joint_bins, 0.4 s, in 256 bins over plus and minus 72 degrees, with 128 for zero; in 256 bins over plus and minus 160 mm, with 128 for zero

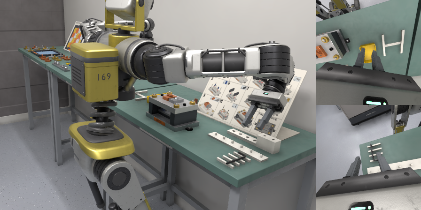R joints 104 51 -119 88 -63 115 -147, 342 -335 125, -70 -14 -70, -7 99 -12, 48. L joints 123 82 -109 133 -76 97 -150, 298 301 177, 0 -1 -100, 38 93 0, 21. Torso joints 422. Base. Camera -422 -959 488, 51 80 -32, 85 -52 4

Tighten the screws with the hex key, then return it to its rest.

128 128 128 128 128 128 128 111 128 128 128 128 128 128 128 48 129 128 128 128
